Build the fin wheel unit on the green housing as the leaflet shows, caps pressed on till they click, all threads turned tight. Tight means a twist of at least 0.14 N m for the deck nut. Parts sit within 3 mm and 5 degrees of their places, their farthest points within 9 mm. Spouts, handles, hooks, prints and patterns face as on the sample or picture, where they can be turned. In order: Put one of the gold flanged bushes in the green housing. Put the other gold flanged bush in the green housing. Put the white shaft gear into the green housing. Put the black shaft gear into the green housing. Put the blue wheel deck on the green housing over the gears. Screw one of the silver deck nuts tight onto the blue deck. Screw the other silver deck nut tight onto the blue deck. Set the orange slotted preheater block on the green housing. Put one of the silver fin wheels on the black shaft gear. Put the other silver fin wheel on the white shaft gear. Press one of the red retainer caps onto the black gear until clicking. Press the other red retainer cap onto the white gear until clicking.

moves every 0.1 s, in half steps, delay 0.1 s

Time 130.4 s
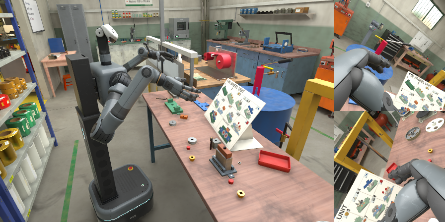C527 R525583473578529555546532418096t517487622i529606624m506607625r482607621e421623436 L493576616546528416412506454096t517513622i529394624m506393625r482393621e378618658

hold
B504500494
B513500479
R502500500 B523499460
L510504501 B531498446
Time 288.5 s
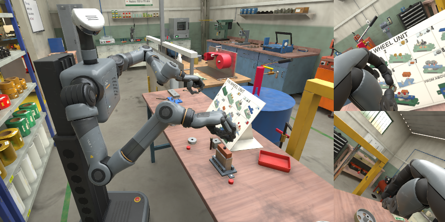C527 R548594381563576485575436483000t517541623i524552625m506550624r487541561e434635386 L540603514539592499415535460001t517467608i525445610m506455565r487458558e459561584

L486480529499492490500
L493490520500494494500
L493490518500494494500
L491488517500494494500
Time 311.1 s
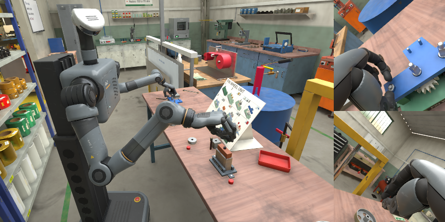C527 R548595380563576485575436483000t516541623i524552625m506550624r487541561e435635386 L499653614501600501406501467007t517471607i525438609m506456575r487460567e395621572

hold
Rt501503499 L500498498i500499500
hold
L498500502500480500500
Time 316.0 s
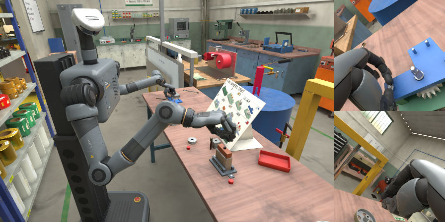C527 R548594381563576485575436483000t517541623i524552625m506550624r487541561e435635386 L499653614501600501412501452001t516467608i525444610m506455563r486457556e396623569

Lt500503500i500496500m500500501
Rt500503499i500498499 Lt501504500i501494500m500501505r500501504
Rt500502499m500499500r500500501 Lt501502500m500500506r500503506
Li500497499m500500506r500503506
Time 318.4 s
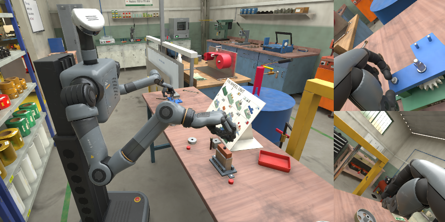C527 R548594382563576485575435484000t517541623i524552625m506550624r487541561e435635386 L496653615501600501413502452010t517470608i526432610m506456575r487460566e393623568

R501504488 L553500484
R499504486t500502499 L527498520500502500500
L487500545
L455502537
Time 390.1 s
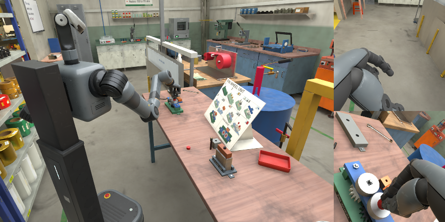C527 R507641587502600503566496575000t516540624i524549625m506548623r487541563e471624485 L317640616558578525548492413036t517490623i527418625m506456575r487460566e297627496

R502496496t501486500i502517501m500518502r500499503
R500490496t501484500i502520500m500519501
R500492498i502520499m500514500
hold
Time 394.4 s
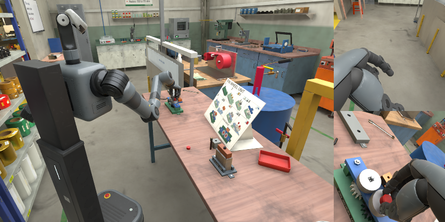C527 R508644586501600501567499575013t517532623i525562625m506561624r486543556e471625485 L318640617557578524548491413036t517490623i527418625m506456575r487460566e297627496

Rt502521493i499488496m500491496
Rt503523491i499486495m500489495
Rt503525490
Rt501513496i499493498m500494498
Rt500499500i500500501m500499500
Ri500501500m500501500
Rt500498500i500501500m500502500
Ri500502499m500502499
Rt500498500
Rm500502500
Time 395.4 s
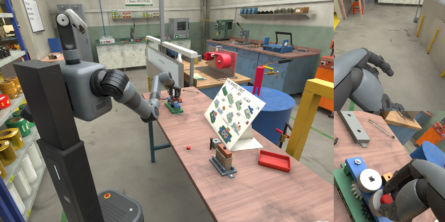C527 R508644586501600501567499575017t517530623i525565625m506563624r486543556e471625485 L318640617558578524548491413036t517490623i527418625m506456575r487460566e297627496

Rt500499500
R500494500
R500482500m500501500r500499503
R500470500t500499500i500501500r500497506
R500460498t500498501m500501501r500497506
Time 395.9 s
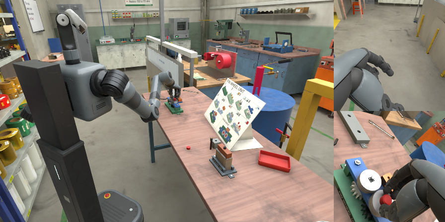C527 R508643586501600501566499575020t517529623i525566624m506565624r486543557e471625485 L318640617557578524548491413036t517490623i527418625m506456575r487460566e297627496

R500460500m500501501r500499506
R500466500r500500505
R500480500
R502492500
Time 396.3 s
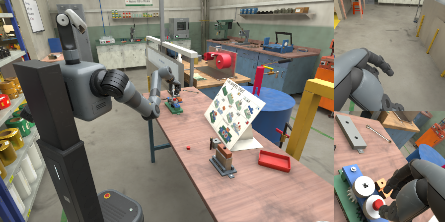C527 R507635586501600501567499575023t517527624i525567624m506566625r487540565e472623487 L318640617557578524548491413036t517490623i527418625m506456575r487460566e297627496

hold
hold
hold
R515494493t500495500i500505500m500506500
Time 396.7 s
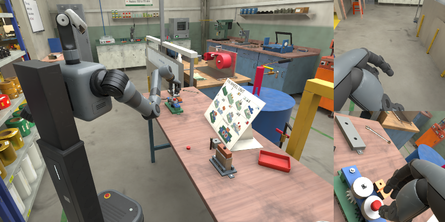C527 R508634586501600500567499575023t517527624i525567624m506566625r487540566e472622487 L318640617557578524548491413036t517490623i527418625m506456575r487460566e297627496

R531490484t500491500i501509500m500509500e521496489
R545488459500498500500
R551488433500496500500
R548488413500494502500
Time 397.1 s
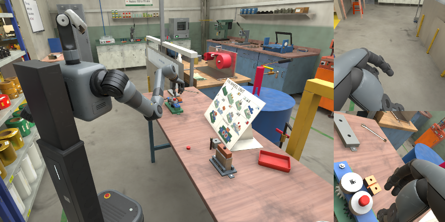C527 R515632580501600500566499575039t517519624i526575624m506574625r487540566e475622484 L318640617558578524548491413036t517490623i527418625m506456575r487460566e297627496

R541492405500494502500
R531496400500494500500
R527498398500494500500
R525500397498494500500
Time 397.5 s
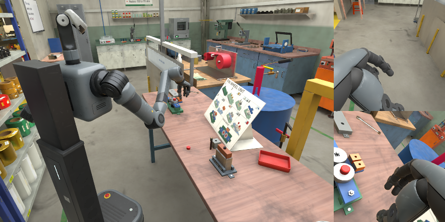C527 R523630559501600501562499578040t516518624i526575624m506575625r487540566e478628470 L318640617558578524548491413036t517490623i527418625m506456575r487460566e297627496

R521502397498494500500
R519502397500494502500
R517504397500494502500
R515506395498494502500
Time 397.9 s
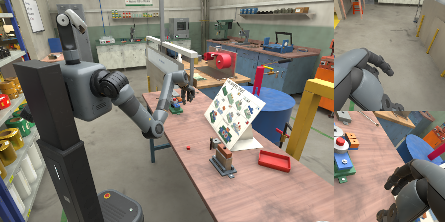C527 R528631537500600501559499581040t516518624i526575624m506575625r487540566e477632454 L318640617558578524548491413036t517490623i527418625m506456575r487460566e297627496

R511508395498494500500
R511510397498496500500
R509510396500496500500
R507512396500494502500
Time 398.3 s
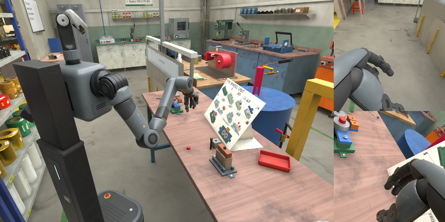C527 R530633514501600501555499583040t516518624i526575624m506575625r487540566e472635438 L318640617558578524548491413036t517490623i527418625m506456575r487460566e297627496

R505516396498494502500
R501518398498494500500
R499520398500494500500
R495524397500494502500
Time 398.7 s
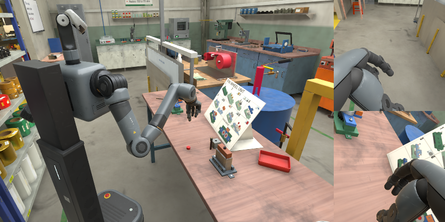C527 R531636491501600501551499586040t516518624i526575624m506575625r487540566e463635423 L318640617558578524548491413036t517490623i527418625m506456575r487460566e297627496

R491530399498494502500
R487536403498496500500
R482542409500496500500e430494467
R473550422500494500500
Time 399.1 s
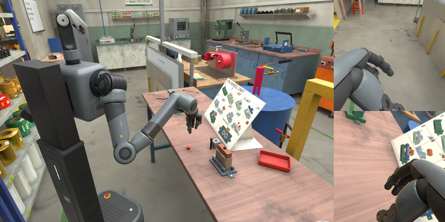C527 R528643470500600500548499588040t516518624i526575624m506575625r487540566e450634412 L318640617558578524548491413036t517490623i527418625m506456575r487460566e297627496

R466556440
R470548464498498502500e448484472
R477534482500498502500e468478468
R488518493500498500500e486484477
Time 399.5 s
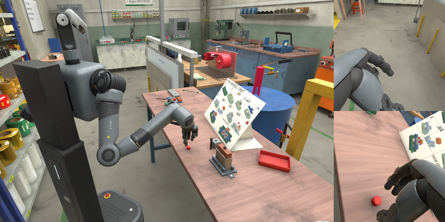C527 R522654458500600500545500589040t516518624i526575624m506575625r487540566e435632406 L318640617558578524548491413036t517490623i527418625m506456575r487460566e297627496

hold
hold
hold
hold
R505510512
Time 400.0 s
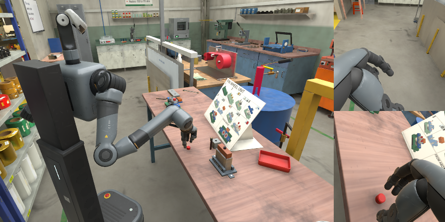C527 R521655458500600500545500589040t516518624i526575624m506575625r487540566e433630403 L318640617557578524548491413036t517490623i527418625m506456575r487460566e297627496

R510522525
R510532523
R507536513
R502532506500500498500
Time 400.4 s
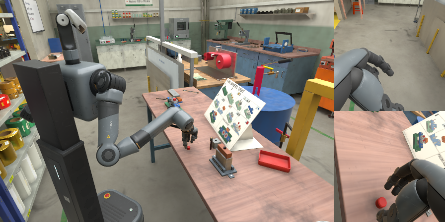C527 R523659462500600500545500589040t516518624i526575624m506575625r487540566e435631405 L318640617557578524548491413036t517490623i527418625m506456575r487460566e297627496

R500522502e497494492
R500512500e501492488
hold
hold
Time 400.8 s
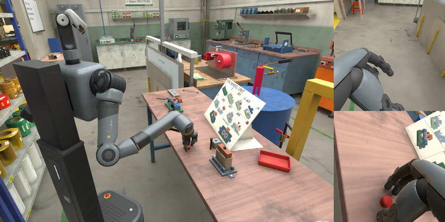C527 R523664462501600500545500589040t516518624i526575624m506575625r487540566e434630405 L318640617558578524548492413036t517490623i527418625m506456575r487460566e297627496

hold
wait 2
Rt500507500i500495500m500494500
Rt500513500i499490500m500489500
Rt500513500i499489500m500488500
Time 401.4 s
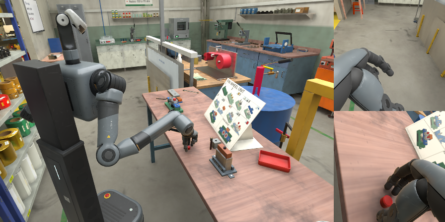C527 R523664462501600500545499589038t517519624i526574624m506574625r487540566e434630405 L318640617557578524548491413036t517490623i527418625m506456575r487460566e297627496

Rt500510500i499489500
Rt500504500i500496500m500494500
Rt500499499i500498500m500499499
Rt502514495i500495498m500493497r500500499
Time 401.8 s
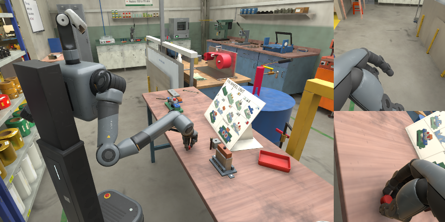C527 R523664462501600500545499589016t516531624i525563625m506563625r487540566e434630405 L318640617558578524548491413036t517490623i527418625m506456575r487460566e297627496

Rt504528489i499488496m500488494r500500497
Rt505536483i499483493m500483491
Rt505535483i499482493m500482491r500500497
Rr500500497
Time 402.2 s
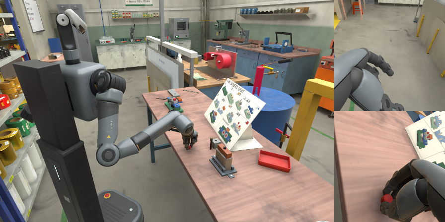C527 R523664462501600500545500589012t517534623i525562624m506562624r487541564e434630405 L318640617557578524548491413036t517490623i527418625m506456575r487460566e297627496

Rt504533484
Rt504531486i499483494m500483492r500500497
Rt504529487i499484494m500484492
Rt504528488i499486495m500485493r500501497
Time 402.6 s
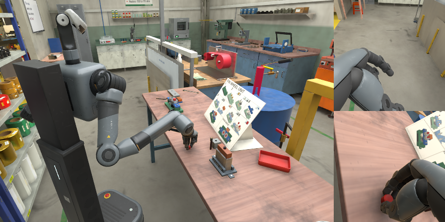C527 R523664462501600500545499589011t516534623i525562624m506562624r487541561e434630405 L318640617557578524548491413036t517490623i527418625m506456575r487460566e297627496

R500492500t504525489i499487495m500486493
R502478500500500496500t503524491m500486494r500501498
R508458505501500490500t503523491i499488496m500487494r500501499
R515438511503500480500r500501499
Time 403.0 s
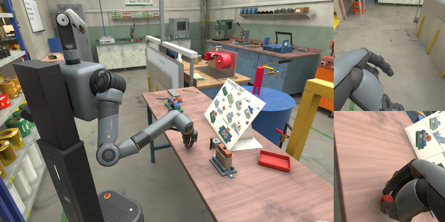C527 R524662462502600500545499589012t517534623i525562624m506562624r487542558e434630404 L318640617557578524548492413036t517490623i527418625m506456575r487460566e297627496

R520424523508498472500
R520418537510498469500
R516418553510496469500t503525490m500486494
R514424565512496471500
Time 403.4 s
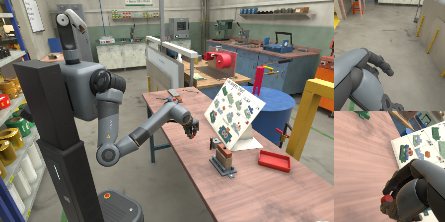C527 R528647468521598505543486589012t516534623i525562624m506562624r486543557e435630405 L318640617557578524548492413036t517490623i527418625m506456575r487460566e297627496

R511434569514496473500
R510446567516496475500e535468452
R503456570516494477500e554432409
R497462578519492481500e545464459
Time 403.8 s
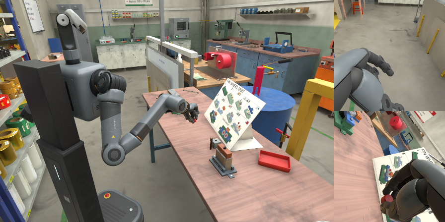C527 R531632482540590515536470588012t516534623i525562624m506562625r486543557e440630404 L318640617557578524548491413036t517490623i527418625m506456575r487460566e297627496

R496464588521492481500t503524491e526514524
R496468596521492483500e520538554
R493472600521492487500
R491474600518490493500
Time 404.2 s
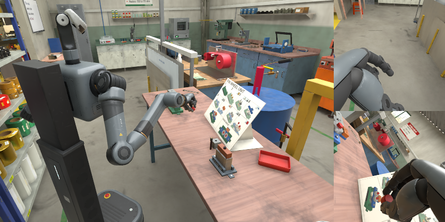C527 R531623501550581530525453585012t516534623i525562624m506562625r486543557e448629404 L318640617557578524548492413036t517490623i527418625m506456575r487460566e297627496

R491478598514490499500t503523491m500487494
R491482600510492503500t503522491
R489486601508492505500
R485490603508490507500
